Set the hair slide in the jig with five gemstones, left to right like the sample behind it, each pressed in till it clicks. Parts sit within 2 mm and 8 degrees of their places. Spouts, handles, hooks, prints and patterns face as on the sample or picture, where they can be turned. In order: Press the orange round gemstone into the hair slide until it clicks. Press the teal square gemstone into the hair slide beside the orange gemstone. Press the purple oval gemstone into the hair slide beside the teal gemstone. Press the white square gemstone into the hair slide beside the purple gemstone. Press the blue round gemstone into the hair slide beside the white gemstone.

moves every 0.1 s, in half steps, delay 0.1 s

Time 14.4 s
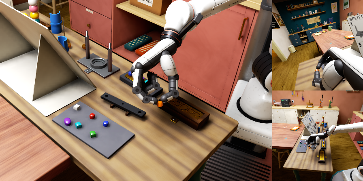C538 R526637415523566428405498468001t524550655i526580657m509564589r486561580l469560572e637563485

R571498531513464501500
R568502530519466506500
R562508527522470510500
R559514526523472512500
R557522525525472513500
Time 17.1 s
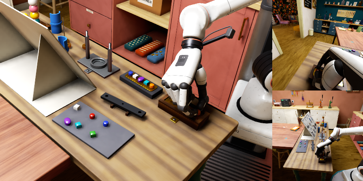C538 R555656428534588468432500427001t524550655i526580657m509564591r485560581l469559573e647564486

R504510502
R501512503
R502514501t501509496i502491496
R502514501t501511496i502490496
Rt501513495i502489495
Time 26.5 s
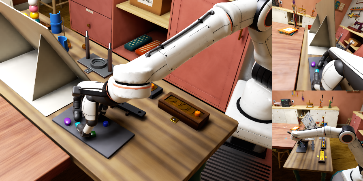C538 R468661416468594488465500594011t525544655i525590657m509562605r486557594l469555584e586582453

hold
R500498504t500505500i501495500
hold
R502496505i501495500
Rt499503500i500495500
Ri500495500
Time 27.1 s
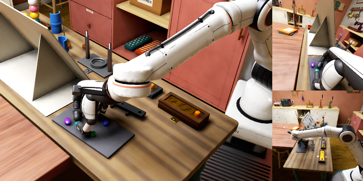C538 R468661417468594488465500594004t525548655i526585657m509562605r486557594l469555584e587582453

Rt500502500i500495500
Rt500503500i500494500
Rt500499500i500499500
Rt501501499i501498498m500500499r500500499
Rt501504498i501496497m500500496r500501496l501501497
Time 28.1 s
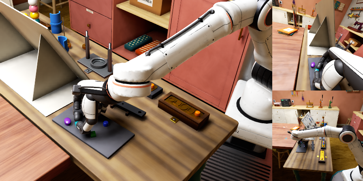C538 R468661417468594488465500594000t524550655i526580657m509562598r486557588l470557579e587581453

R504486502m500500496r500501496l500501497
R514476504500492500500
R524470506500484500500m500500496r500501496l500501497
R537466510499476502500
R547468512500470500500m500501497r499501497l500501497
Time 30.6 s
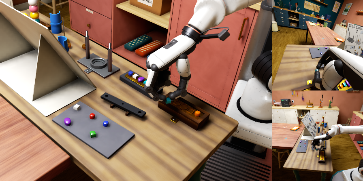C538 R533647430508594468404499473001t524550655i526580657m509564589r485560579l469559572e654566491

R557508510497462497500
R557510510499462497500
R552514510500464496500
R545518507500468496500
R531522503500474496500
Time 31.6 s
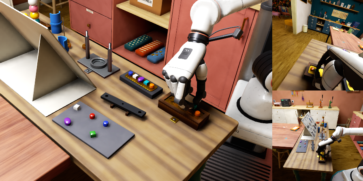C538 R552654434522594474425500434001t524550655i526580657m509564589r485560579l469559572e657567488

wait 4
R498500499
hold
hold
R500500500
Rt502507497i501494498r500501500
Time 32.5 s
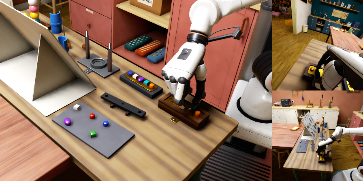C538 R552655433523594474425500434001t524550655i526580657m509564589r485560579l469559572e656566488

hold
hold
hold
hold
R497504497500502500500t501509496i501493496
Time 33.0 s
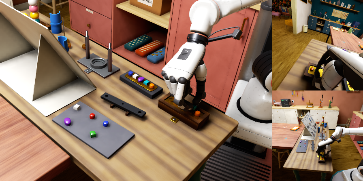C538 R552655433523594474425500434001t525550655i526580658m509564589r486561580l469559572e656566488

R493506495t502514493i502488493m500500501r500500501l501499501
R493508495t502517492i503484491l500500501
R495506496t502517491r500501500
R498506499t502518491m500500499
R498508499l501500499
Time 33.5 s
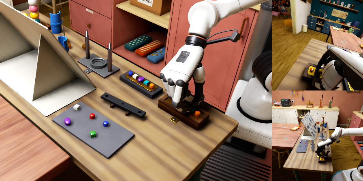C538 R551656432523594474425500434001t525550655i526580658m509564590r486561580l469559573e655566488

R500512500r500500499
R504518502
R504522502
R504526502t502517492i503483491
R504532502
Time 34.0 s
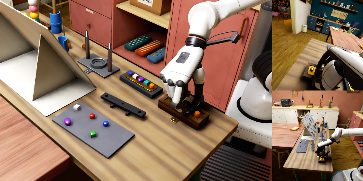C538 R551657432522594473425499434001t525550654i526581657m509564589r486561580l469559572e654566488

R504536502
hold
R504530502
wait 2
R504516502t500509497i501491496
R504502502t500499500i500499500
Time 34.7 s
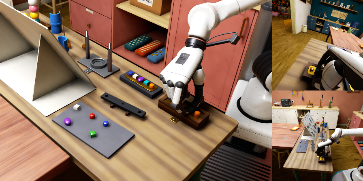C538 R550658432522594474425499434002t526549653i526580656m509564589r486561580l469559572e654566488

R504498502i500501500
R502496501t500497500i500502500
R500488500500502500500t500497500i499503500
R496480500500504500500t500496500i499503500
R486470498500508500500t500491500i499511500m500499506r500497504l501498504
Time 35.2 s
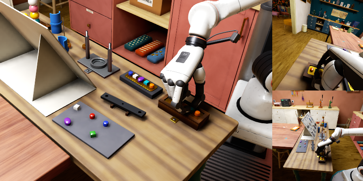C538 R551656432522594474424500435006t525546653i526583656m509564589r486561580l469559572e655566488

R473466497498516499500t499493501m500499508r500496505l500498505
R459466493498524499500t499496501i499508500m500499508r500497509l501498509
R449470491498530499500m500500509r500499506l501498506
R443476490498532499500m500500508l500500504
R442480492498536499500m500500507r500500503l500500502
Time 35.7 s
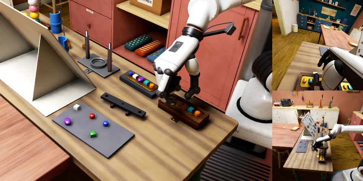C538 R541648431518593469413500451017t524539654i524593656m509562600r486557589l470556581e655566489

R440484491497538501500m500500503r500500503l500500503
R441486489499536502500r500500503
R439490489499536502500r500500503
R439492489497536501500m500500501
R441494489497538503500l501500501
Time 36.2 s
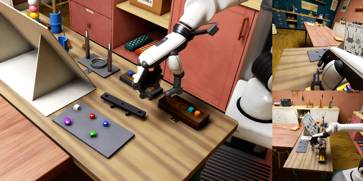C538 R524644428508592463401501483017t524539654i524594656m509562605r486557593l469556584e648564489

R441496489498538504500
R440496487498538504500
R440498487498536504500
R440500487498536504500
R442502488499536502500
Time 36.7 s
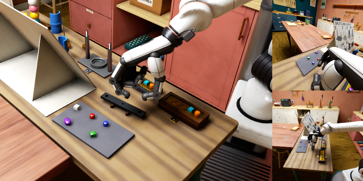C538 R507643425493591460402500518017t524540654i524594656m509562606r486557594l470556585e638563488

R442504488499536502500
R442504488498538504500
R442506488498538504500
R442508488498536504500
R442510488498536504500
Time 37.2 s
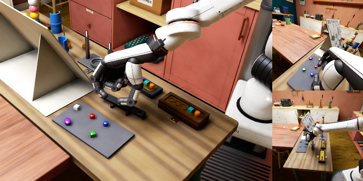C538 R490643422479590463413500550017t524540654i524594656m509562606r486557594l470556585e624563481

R443512486498538504500
R441514485498538504500
R441518485499536502500
R443522486501536503500
R445526487500536504500
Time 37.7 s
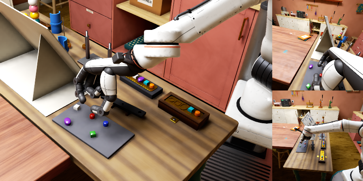C538 R473647418466589471435501576017t524540654i524594656m509562606r486557594l470556585e606568469

R450530489498532504500
R457534494498526504500
R468534499501518503500
R479528504501510503500
R490518507499504502500
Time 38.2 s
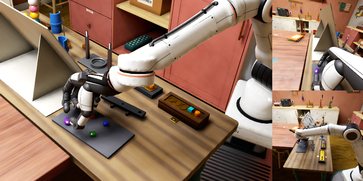C538 R461656417459589480456500590017t524540654i524594656m509562606r486557594l470556585e590577458

R498510505
hold
hold
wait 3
R503496503
hold
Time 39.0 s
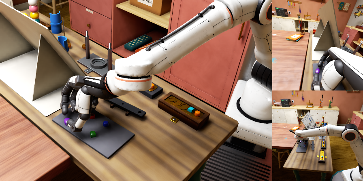C538 R460658417458588480456500590017t524540654i524594656m509562606r486557594l470556585e589579457

hold
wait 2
R502500505
R502502510499502502500
R501502512
R500502509
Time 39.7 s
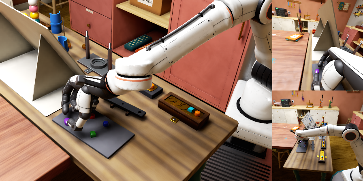C538 R460659419457588480457500590017t524540654i524594656m509562606r486557594l470556585e589578458

R500506504
R501510503
R502512501
R502510501
R502508501
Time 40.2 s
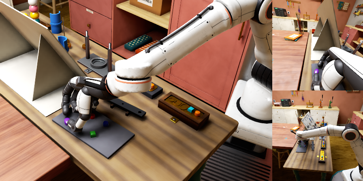C538 R459661420457588480457500590017t524540654i524594656m509562606r486557594l470556585e589579458

R502508501
R502498501
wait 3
Rt499499501
hold
hold
R502496501
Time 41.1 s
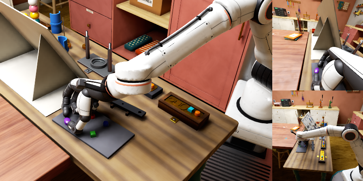C538 R459662420457588480457500590017t524540655i524594656m509562606r486557594l470556585e588579457

R502492501
R502490501
hold
hold
Rt501501499
R499498502t501506500i501496501
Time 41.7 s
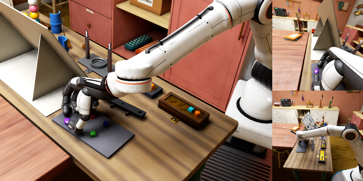C538 R459661420457588480457500590018t524539655i524594656m509562606r486557594l470556585e589578458

R497498501
Rt500504500i500495500
Rt500502500i500494500
hold
Rt500502500i501495500
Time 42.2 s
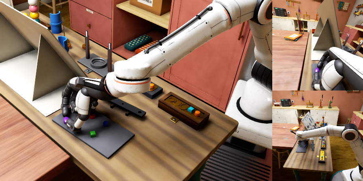C538 R459661420457588480457500590009t525545655i525587657m509562606r486557594l470556585e588579457

Rt500499499i500499499
Rt500501498i501497498m500500498r500500498l500500498
Rt500502498m500499495r500500496l500500496
Rt500504499i500496499r500500496
Ri500496499m500500495r500500496l501501496
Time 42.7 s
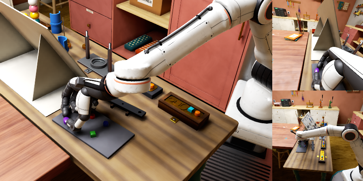C538 R459661420457588480457500590008t525544654i526585656m509562602r486557591l470556582e588579457

Rt500505499i500495499m500500495r500500496l501501496
Rt501507498i501494498r500500496
Rm500500496r500501496l500501497
R502492501t501508497i501494497m500500496r499501496l500501497
R502482501
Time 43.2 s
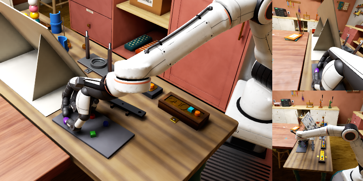C538 R459661420457588480457500590008t524544655i525585657m509562596r486557585l470557577e588579457

R505464502500496500500i501493497m500500496r499501496l500501497
R514450504500492500500
R527436508500484500500m500501497r500502498l500501498
R541428511500474500500
R553430514498466499500m500502498r500502499l500501499
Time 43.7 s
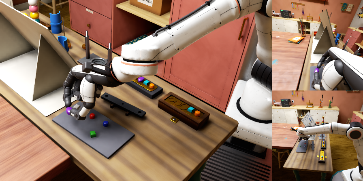C538 R463649420459588476449499586008t524544655i525585657m509562590r486559581l469559573e594575461

R556444516498464499500
R556456516500464500500
R557462514500462500500
R557470514500462500500
R559474515498462499500
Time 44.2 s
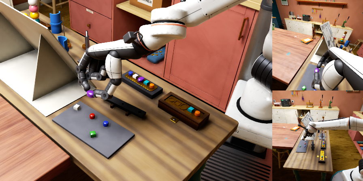C538 R478636423469588464423499564009t524544655i525585657m509564589r486560580l469560572e614565475

R557478514499464497500
R557480514501464498500
R557484514501462498500
R557488514499462497500
R555490513499462497500
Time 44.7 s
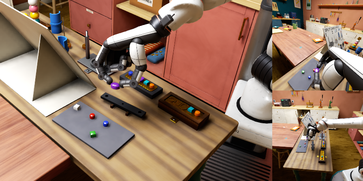C538 R495632427484588456406499533009t524544655i525585657m509564589r486560580l469560572e631563485

R557492514499462497500
R557496514499462497500
R557498514498462499500
R558500512499462497500
R558502512499462497500
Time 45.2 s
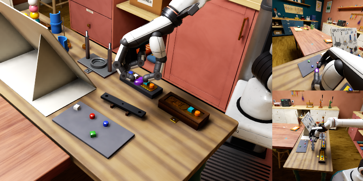C538 R511631430499589454400499499009t524544655i525585657m509564589r486560580l469560572e643563488

R558506512499462497500
R559510511499460497500
R561512511497460497500
R560516513500462496500
R559522515500462496500
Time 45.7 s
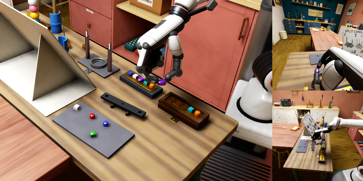C538 R528633434515589456407498464009t524544655i525585657m509564589r486560580l469560572e648564486

R560528513500460496500
R560538513500460496500
R558546512500462496500
R548558510500468496500
R533564504500476496500
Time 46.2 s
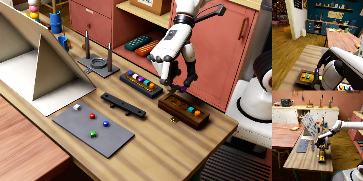C538 R544643438529589465424498435009t524544655i525585657m509564589r486560580l469560572e648564485

R517556496500484496500
R505542493
R499524493501498498500
R498512495
R499504497
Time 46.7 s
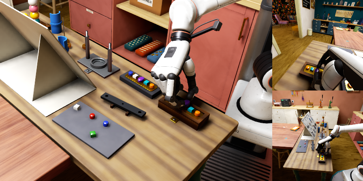C538 R547655437534588468431500428009t524544655i525585657m509564589r486560580l469560572e641563485

hold
hold
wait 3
R498500499
hold
R500500500
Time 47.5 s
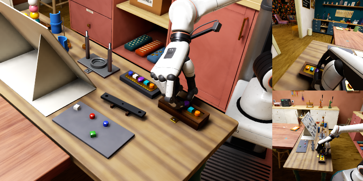C538 R547655437534588468431500428009t524544655i525585657m509564589r486560580l469560572e640563485

hold
hold
R500500500
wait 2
R498500499500492500500t502511496i502490496m500500501l501499500
R495502498500486500500t502515494i502487494
R495506498500490500500
R497508497t502516493i503485492r500501499
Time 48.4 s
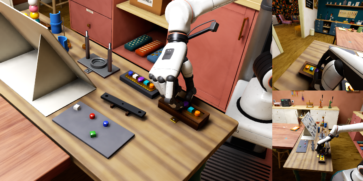C538 R546656437536589470436500423008t525545655i525585658m509564590r486560580l469559573e636563485

R499506497t502513494i503487493m500500499
R498508499t501512495i502488494
R500512500t501513494i502487494
R504514502500500500500t500515494i502486494
R504518502t500516493
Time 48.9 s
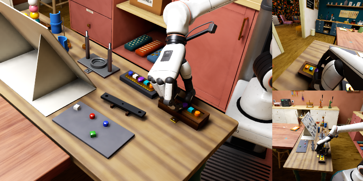C538 R546657436536588470436500423009t526544655i525585657m509564589r486561579l469559572e635563485

R504522502
Ri503486494
hold
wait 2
R504508500t499512496i501489496
R504500500t499504499i500496499
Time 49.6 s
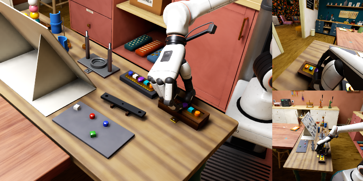C538 R546657437535588469436499423009t527544655i527584656m509564589r486561579l469559572e635563485

R504498500t500499500i500501500
R502494501
R502488501t501497500i501502500
R500478500500502500500t500498500i500502500
R494462499500506500500t499500500i499503500m500499503r500499502l500499502
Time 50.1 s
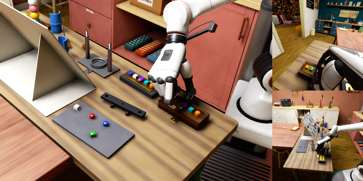C538 R546656437536588470436500423011t527543655i526586656m509564589r486561579l469559572e636563485

R487450499500512500500i499503500m500499508r500498506l500499504
R479446502500522500500t498502500i499502500m500499508r500498505l500498504
R471448501500530500500i499501500m499500509r500498509l501498507
R467454501500534500500m499500508l501500505
R465462500500536500500m500499507r500499507l501500504
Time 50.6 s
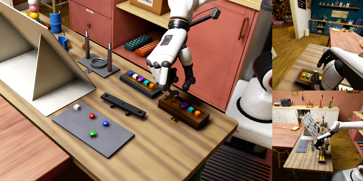C538 R541643437531588464425500434011t525543655i525589656m509563598r486558586l469557577e643563485

R463468499499538502500l500500502
R463474499501538503500m500500503r500500503l500500502
R466478498501538503500l500500502
R466480498501538503500l501500502
R465484500501538503500l501499501
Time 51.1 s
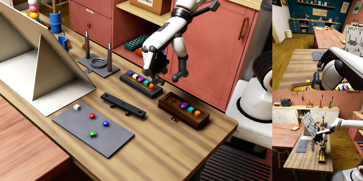C538 R531635436517588456407500464011t525544655i525590657m509562605r486557593l469557583e650565486

R465488500502538501500l501499501
R466490498502538501500
R464490497501538503500
R464492497501538503500
R466494498502538501500
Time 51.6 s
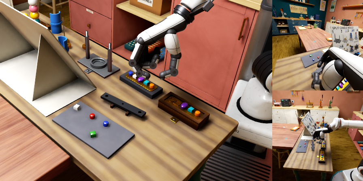C538 R520631436501588453400500499011t525544655i525590657m509562605r486557594l470556584e653565489

R464494497502538501500
R465496495501536503500
R465498495501536503500
R465500495502538501500
R465500495502538501500
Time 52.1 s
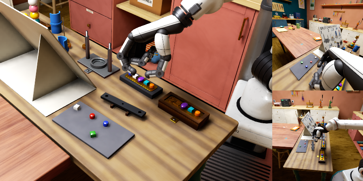C538 R510630435485588455406500533011t525544655i525590657m509562605r486557594l470556584e649565491

R464500497502538501500
R464502497502538501500
R462504496502538501500
R463506495502538501500
R463506495502536501500
